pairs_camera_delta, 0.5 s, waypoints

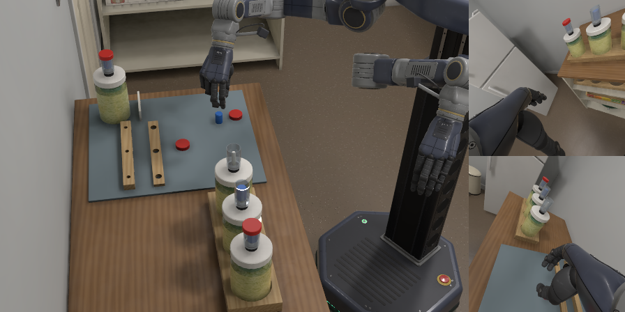R -31 -155 1821, 1 75 66, -29 63 -72, 33, tips 15 23 124, 24 71 126, 7 70 125, -10 40 66, -22 39 60. L 437 36 1552, 1 74 68, 49 -59 64, 96, tips 15 12 123, 21 -106 124, 4 -106 125, -13 -107 122, -28 -104 102. Base. Camera 2158, 0 -74 -67

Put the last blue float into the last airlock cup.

R: position x=-15 y=-1 z=+157 rotation rx=+1.1 ry=-1.5 rz=-0.8 grip=+1 thumb thumb_x=+0 thumb_y=+0 thumb_z=+0 index index_x=+0 index_y=+1 index_z=+0 middle middle_x=+0 middle_y=+0 middle_z=+0 ring ring_x=+0 ring_y=+0 ring_z=+0 little little_x=+0 little_y=+0 little_z=+0 | L: position x=+0 y=+0 z=+0 | base forward=+0 left=+0 turn_left=+0.0
